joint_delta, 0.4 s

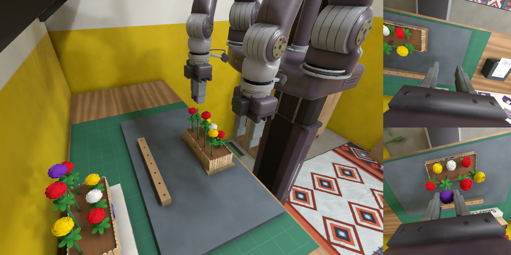R joints -28 18 30 111 0 21 29, 347 -34 257, 1 1 -100, 2 100 1, 32. L joints 7 6 43 112 0 21 -9, 341 224 259, -1 0 -100, 2 100 0, 41. Torso joints 886. Base. Camera 643 526 564, -36 -74 -57, -90 44 0

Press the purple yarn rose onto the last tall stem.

R504530519488499463496469 L499500500500500500501500 B500500500
